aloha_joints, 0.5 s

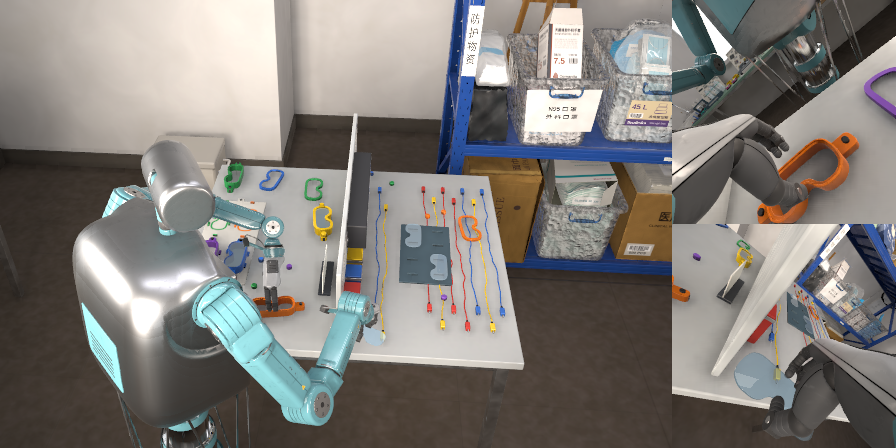R joints 22 21 -25 103 23 -72 8, 492 -162 92, 0 0 -100, 93 36 0, 19, tips 17 22 106, 17 70 107, 6 44 67. L joints 60 37 -84 81 104 -68 -91, 388 148 51, 0 0 -100, 56 83 0, 53, tips 15 -13 125, 21 -81 125, 4 -81 125. Torso joints 387. Base. Camera -436 -1151 1483, 51 62 -60, 77 -63 1
[1.051, 0.638, -1.468, 1.408, 1.820, -1.188, -1.593, 0.55, 0.015, -0.013, 0.125, 0.021, -0.081, 0.125, 0.004, -0.081, 0.125, 0.381, 0.368, -0.445, 1.790, 0.394, -1.255, 0.147, 0.20, 0.017, 0.022, 0.106, 0.017, 0.070, 0.107, 0.006, 0.044, 0.067, 0.387, 0.000, 0.000, 0.000]

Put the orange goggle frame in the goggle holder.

[1.022, 0.603, -1.467, 1.337, 1.814, -1.176, -1.638, 0.49, 0.015, -0.017, 0.125, 0.021, -0.077, 0.125, 0.004, -0.077, 0.125, 0.381, 0.368, -0.445, 1.791, 0.394, -1.255, 0.148, 0.16, 0.017, 0.024, 0.105, 0.018, 0.065, 0.106, 0.006, 0.044, 0.067, 0.387, 0.000, 0.000, 0.000]
